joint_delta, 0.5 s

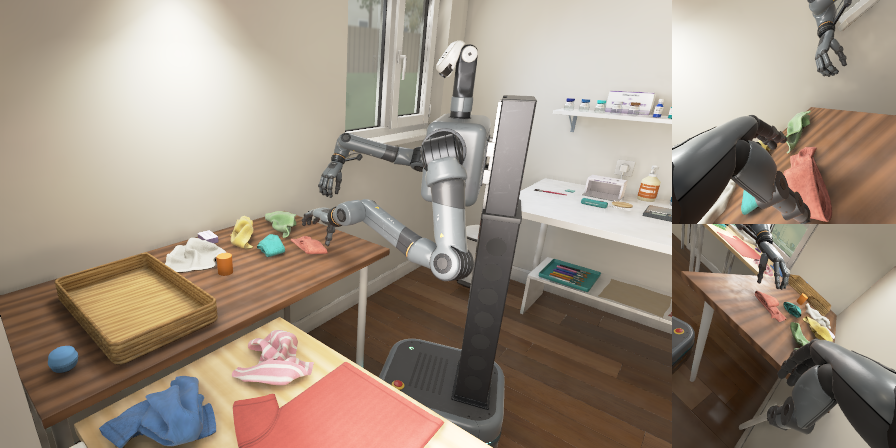R joints 29 49 -15 87 86 -84 -57, 584 -283 841, 0 1 -100, 22 98 1, 40, tips 17 18 124, 26 76 124, 6 75 125, -15 75 121. L joints -19 25 -24 133 16 -41 -1, 469 121 821, 39 -23 -89, -77 45 -45, 90, tips 17 5 124, 28 -100 125, 6 -102 124, -17 -101 121. Torso joints 607. Base. Camera -83 1379 1378, 34 -87 -36, -93 -37 2

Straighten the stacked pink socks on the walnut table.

Rt500500500i500500500m500500500r500500500 L506501496487498484504485t500492500i499510499m500509500r500508500
